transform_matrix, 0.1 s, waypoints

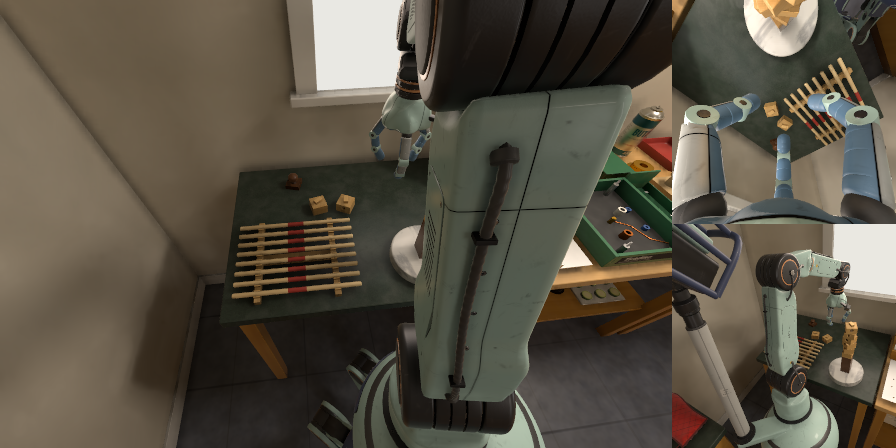R 225 -322 284, -1 1 -100, 43 90 0, 61, tips 0 -39 146, 33 20 146, -34 19 146. Base. Head -52 51. Camera 22 150 682, 39 -49 -78, -79 -62 0
matrix: -0.904 0.428 -0.005 0.225 0.428 0.904 0.006 -0.322 0.007 0.003 -1.000 0.284; gripper: 0.061; thumb: 0.000 -0.039 0.146; index: 0.033 0.020 0.146; middle: -0.034 0.019 0.146
base: 0.000 0.000 0.000
head: -0.907 0.891

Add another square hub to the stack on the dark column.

matrix: -0.886 0.463 0.004 0.296 0.463 0.886 0.002 -0.316 -0.002 0.004 -1.000 0.214; thumb: 0.000 -0.038 0.147; index: 0.034 0.020 0.146; middle: -0.035 0.018 0.146
base: 0.000 0.000 0.001
head: -0.900 0.891
